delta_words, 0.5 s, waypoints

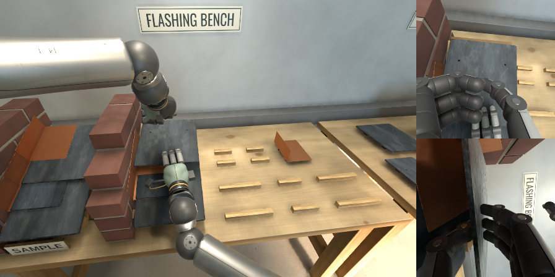R -131 461 543, -28 -5 96, -1 -100 -6, 0, tips 0 -17 144, 23 0 144, 0 0 144, -23 1 144. L -144 326 583, -7 71 70, 99 -2 12, 0, tips 0 0 145, 23 -11 108, 0 -11 108, -23 -11 108. Base. Head -10 35. Camera 666, 0 58 81, 100 0 0

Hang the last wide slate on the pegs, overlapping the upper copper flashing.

R left 1 down 12 away 3 tipnear 12 tipright 4t500519492i500489493m500492495r500497498 L right 0 open 1t500500500i500500501m500500500r500500501 B500500500 E500500
